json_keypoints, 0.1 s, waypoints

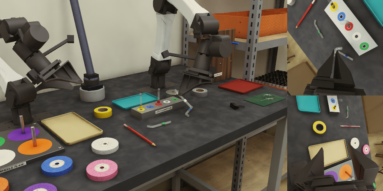R 192 -161 139, 42 46 -78, 88 0 47, 75. L 346 159 80, 6 -41 -91, -57 73 -36, 7. Camera 1050 -548 417, -75 58 -33, 61 79 -1
{"right": {"points": [141.0, -215.7, 233.0, 149.6, -160.3, 116.8, 233.4, -160.7, 161.6]}, "left": {"points": [338.3, 207.8, 189.4, 338.0, 169.0, 75.0, 353.4, 149.4, 84.8]}}

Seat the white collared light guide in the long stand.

{"right": {"points": [141.0, -215.7, 233.0, 149.6, -160.3, 116.8, 233.3, -160.7, 161.6]}, "left": {"points": [321.1, 225.5, 196.5, 308.2, 167.4, 91.8, 324.3, 157.0, 97.5]}}
